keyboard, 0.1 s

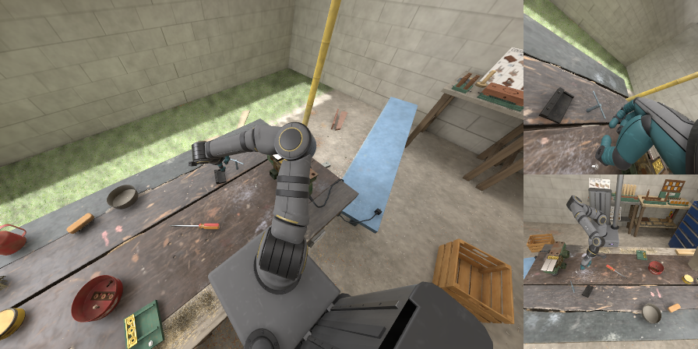R -159 591 515, 17 99 -3, 15 0 99, 8, tips 14 24 90, 15 52 91, 5 36 62. Base. Head -38 52. Camera 1559, 0 78 62, 100 0 0

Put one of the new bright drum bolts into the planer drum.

> a21 f3 s16 q4
